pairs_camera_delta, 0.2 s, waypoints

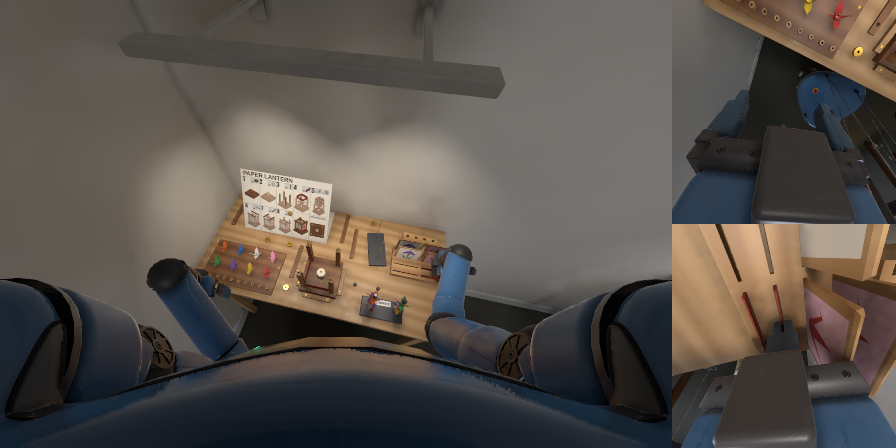R 432 200 973, 3 42 91, 22 -89 40, 3. L -395 218 704, -8 46 89, 100 4 6, 94. Base. Camera 965, 0 -54 -84

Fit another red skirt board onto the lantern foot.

R: position x=+0 y=-5 z=-6 rotation rx=-3.8 ry=-0.8 rz=+0.5 grip=-3 | base forward=+0 left=+0 turn_left=+0.0
